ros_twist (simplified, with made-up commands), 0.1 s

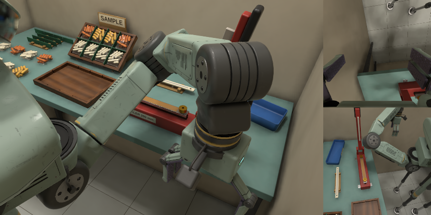R 387 -272 180, 0 0 -100, -18 98 0, 120. Base. Camera 157 -396 577, 54 55 -64, 73 -68 3

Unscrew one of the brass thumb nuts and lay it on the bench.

twist: {linear: {x: 0.011, y: 0.030, z: 0.000}, angular: {x: 0.00, y: 0.00, z: 0.00}}
gripper: {position: 0.120}
cmd_vel: {linear: {x: 0.000, y: 0.000}, angular: {z: 0.00}}
